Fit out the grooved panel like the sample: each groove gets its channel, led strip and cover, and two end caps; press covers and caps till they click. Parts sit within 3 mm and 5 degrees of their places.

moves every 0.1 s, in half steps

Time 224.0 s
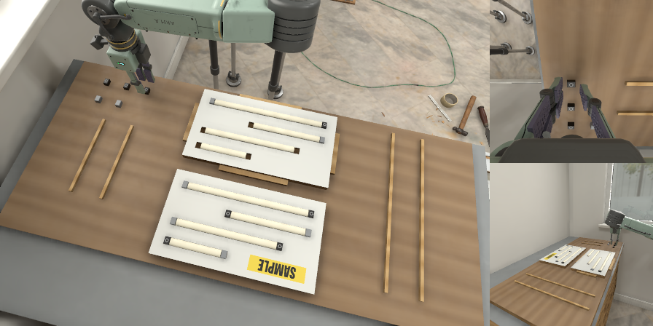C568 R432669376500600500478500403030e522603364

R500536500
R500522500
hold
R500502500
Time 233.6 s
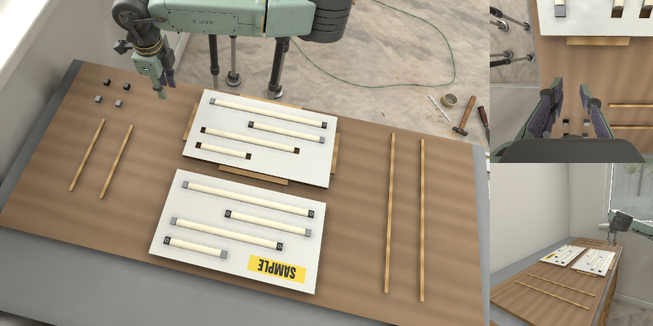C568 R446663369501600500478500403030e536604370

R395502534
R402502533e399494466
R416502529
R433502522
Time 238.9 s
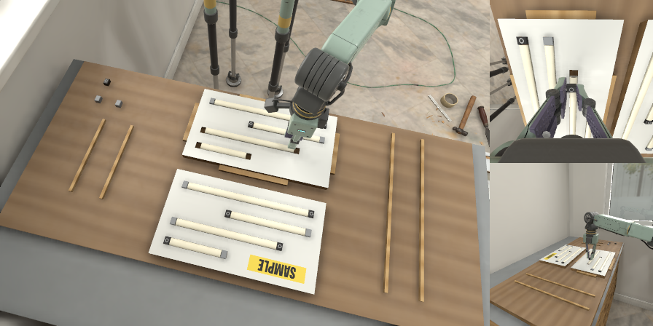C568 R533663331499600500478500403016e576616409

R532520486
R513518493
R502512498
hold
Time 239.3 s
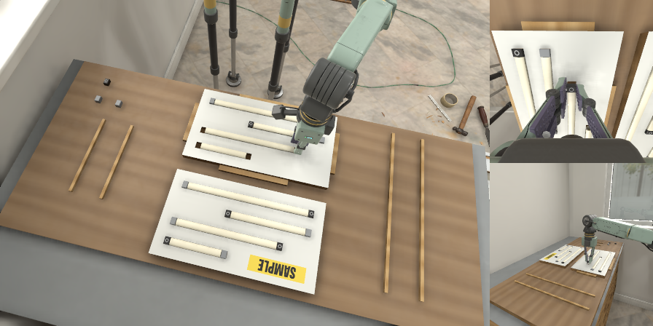C568 R536666329500600500478500403016e576618409

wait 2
R500500500
hold
R500506500
R498512498
R498514498
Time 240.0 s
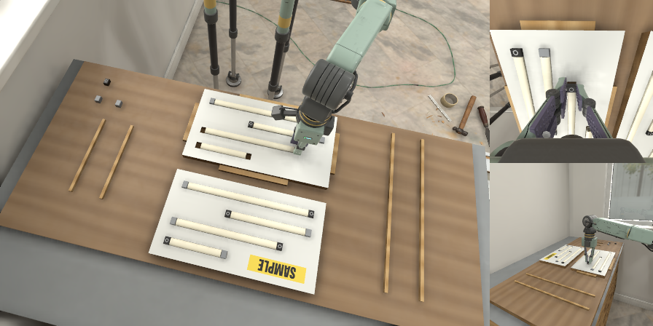C568 R536667329500600500478500403016e576618409

R500512500
R500512500
R500510500
R500508500
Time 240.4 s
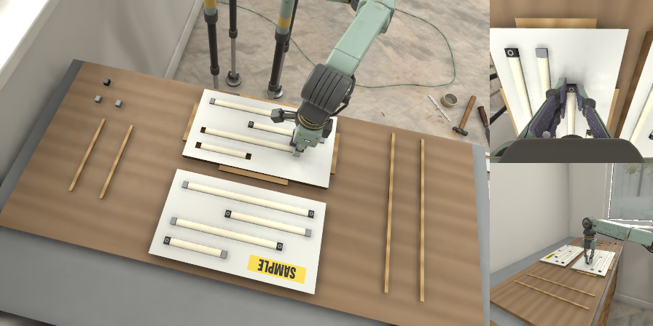C568 R536670329500600500478500403016e577619409

hold
R500502500
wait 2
R500502500500500500510
R500502500500500500505
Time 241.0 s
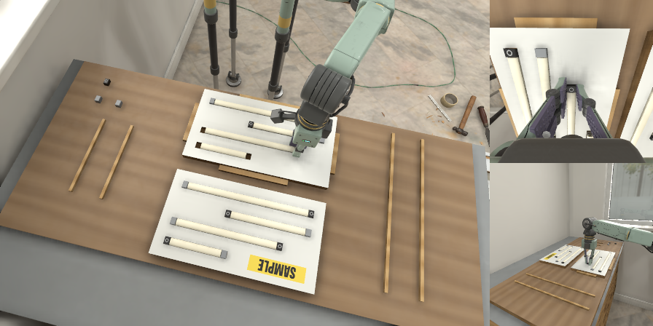C568 R536670329500600500478500403017e577620409

hold
hold
R500496500
R500490500
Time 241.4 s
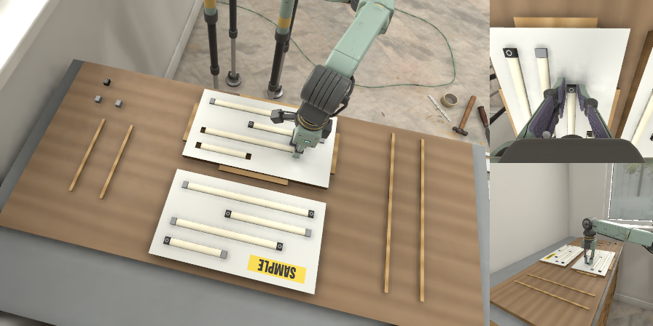C568 R536670329500600500478500403021e577620409

R500486500
R500490500
R500494500
hold
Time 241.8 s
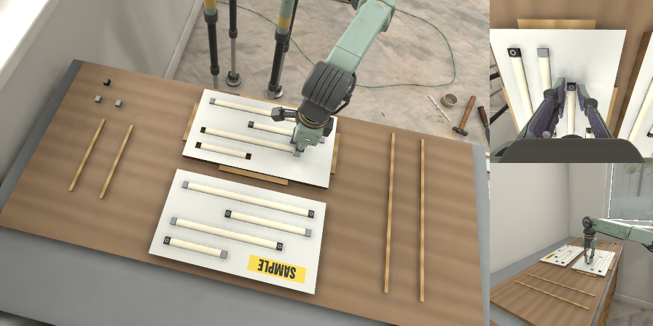C568 R536668329500600500478500403021e576619409

hold
hold
R500500500500500500479
hold
hold
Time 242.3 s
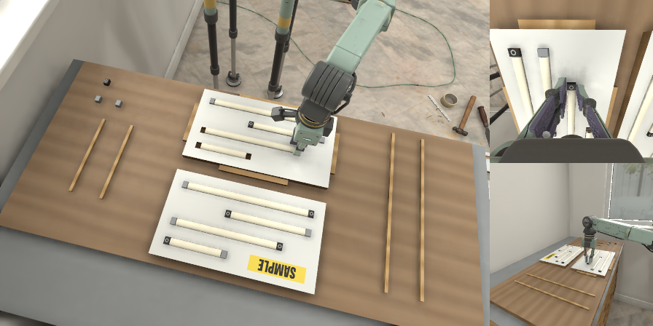C568 R536668329500600500478500403014e576619409

hold
hold
hold
R500504500
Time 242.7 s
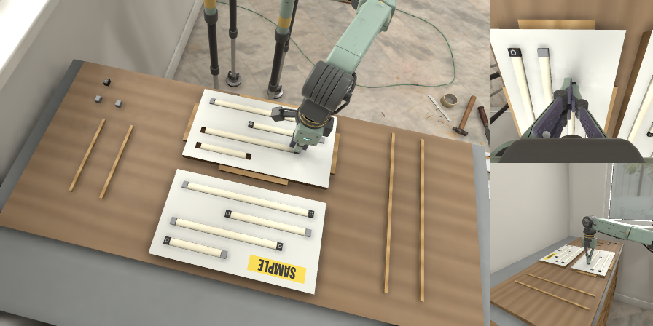C568 R536668329500600500478500403000e576619409

R500510500
R500516500
R500520500
R500524500
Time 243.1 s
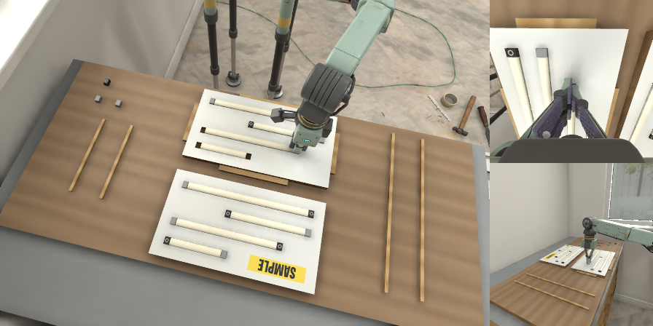C568 R536669329500600499478499403000e577619409

R500532500
R500536500
hold
R500528500
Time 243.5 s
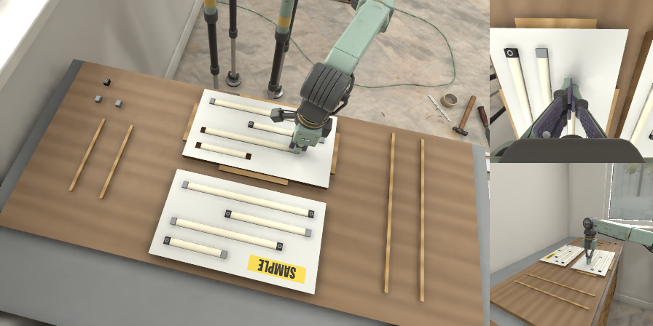C568 R536670329500600499478499403000e577620409

R500518500
R500510500
R500504500
R500502500
hold
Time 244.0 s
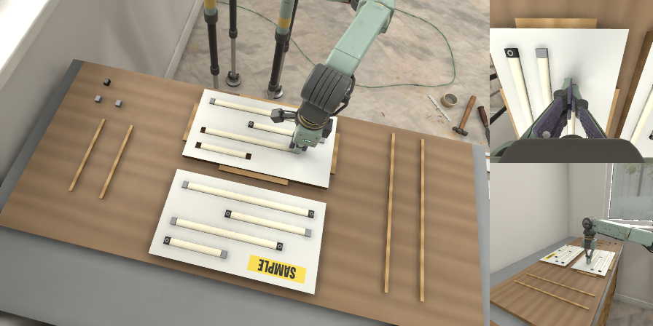C568 R536669329500600500478500403000e577619409

hold
R496488502500500500524
R487474505
R460464512
R431464520
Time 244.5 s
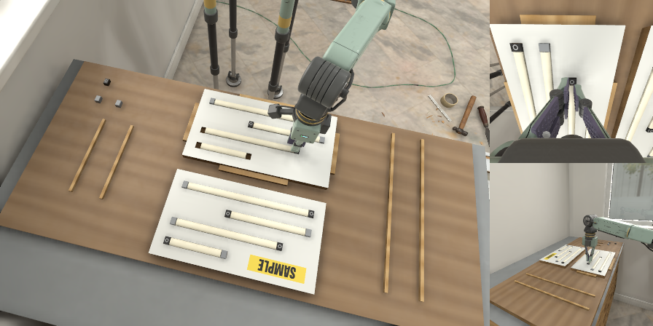C568 R532665330500600500478500403011e576617409

R406476525
R394490528
R390498530
R392502532
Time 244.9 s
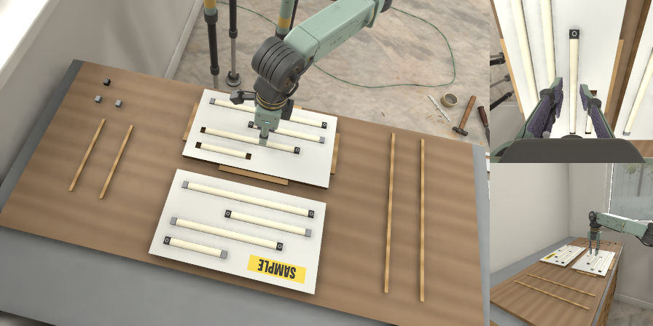C568 R511662336500600499478500403030e572613402

R392502532
R392502530
R390502532
R394502530
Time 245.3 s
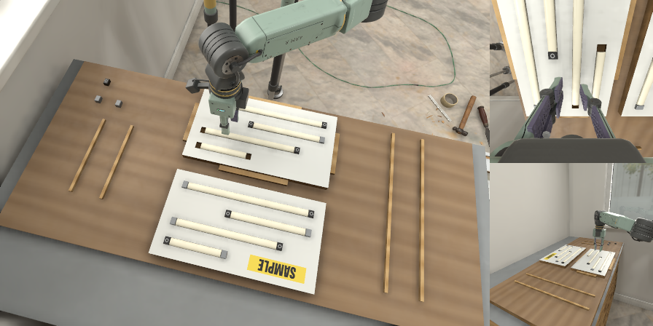C568 R488662343501600500478500403030e564610391

R392502530
R392502532
R392502532
R390502530
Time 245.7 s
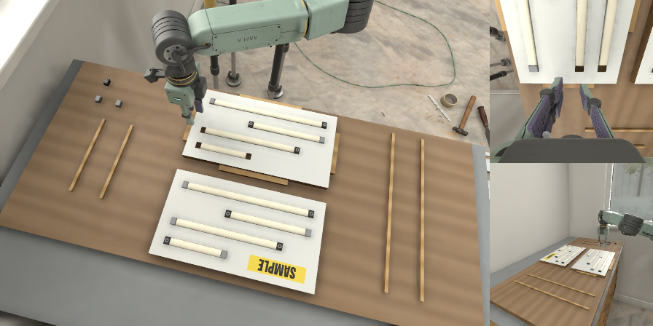C568 R465663350500600500478500403030e550606379

R390502530
R390502532
R392502532
R394500530
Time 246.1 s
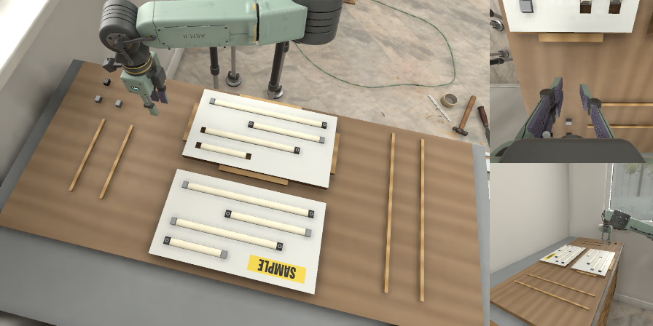C568 R442663357501600500478500403030e531603368

R396502528
R402502527
R417500523
R435500519
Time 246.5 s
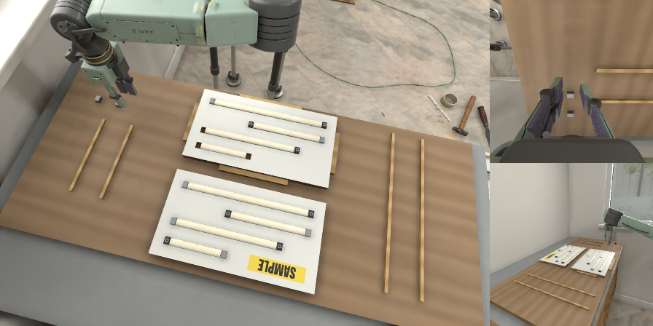C568 R421663362501600500478500403030e511601362

R456500513
R473500509
R485500504
hold
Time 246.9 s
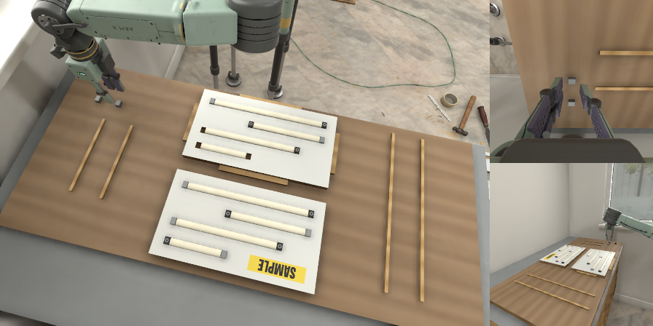C568 R414663365500600500478500403030e504601361

hold
hold
R500512498
R500524498
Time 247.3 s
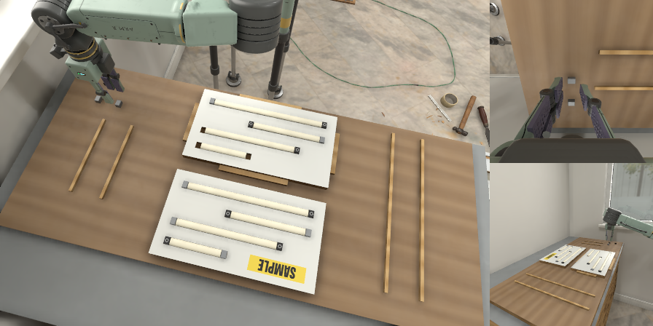C568 R414664364500600500478500403030e504601361

R500536500
R500540502
R502534500
R500522500
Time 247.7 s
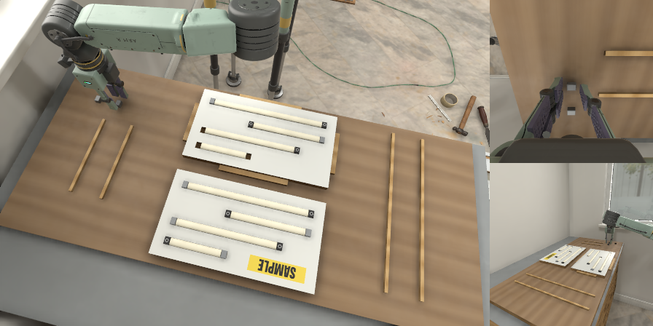C568 R414672364500600500478500403030e504605360

hold
R500502500
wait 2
R500500500500500500470
hold
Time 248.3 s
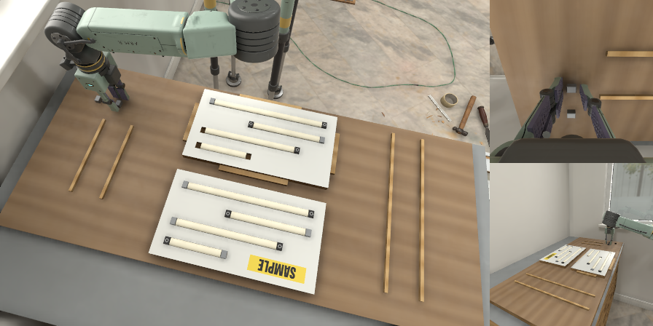C568 R414673364500600500478500403030e504605360

hold
hold
hold
hold
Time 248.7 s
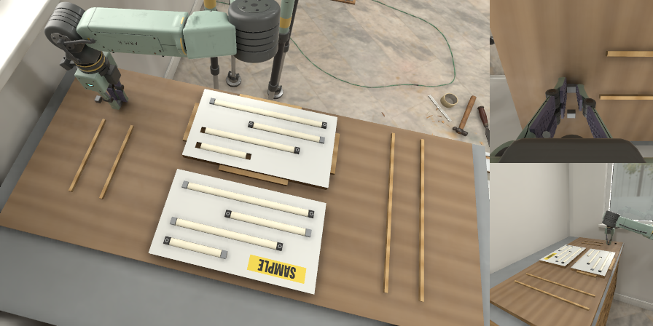C568 R414673364500600500478500403017e504605360

hold
hold
R500492500
R502478498
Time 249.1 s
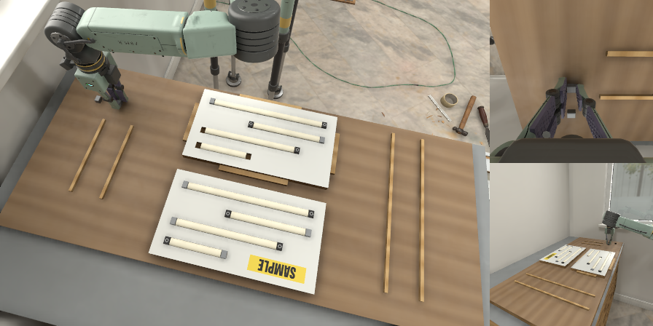C568 R414672365500600500478500403016e504605360

R519462492
R544448485
R571452476
R594468469
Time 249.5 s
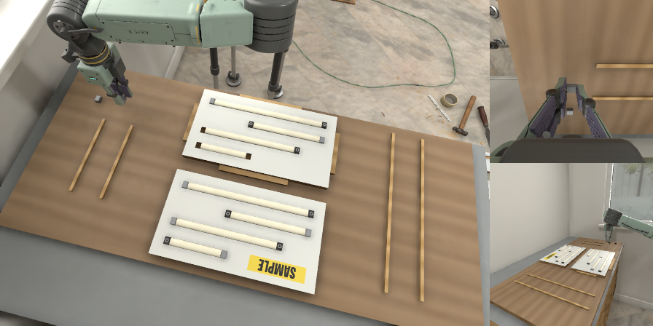C568 R423663361500600499478499403016e513601363

R605488464
R609496462
R611498463
R607500464
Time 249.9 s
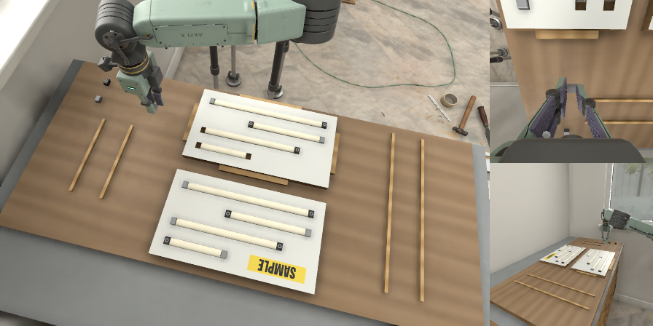C568 R446661353499600500478500403016e535603370

R605500464
R605502464
R592508468
R575514474
